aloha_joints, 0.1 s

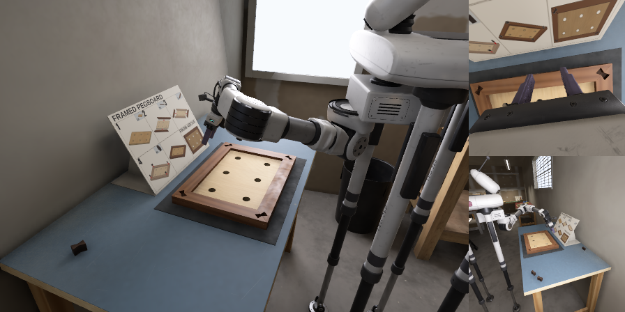R joints -39 109 86 121 93 77 -73, 693 -178 925, 36 -7 -93, -19 -98 0, 52. Torso joints 561. Base. Camera 486 834 1407, 9 -88 -48, -99 -12 3
[-0.686, 1.895, 1.495, 2.109, 1.615, 1.348, -1.282, 0.48, 0.561, 0.000, 0.000, 0.000]

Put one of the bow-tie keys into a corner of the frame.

[-0.535, 1.918, 1.552, 2.081, 1.745, 1.329, -1.435, 0.48, 0.561, 0.000, 0.000, 0.000]
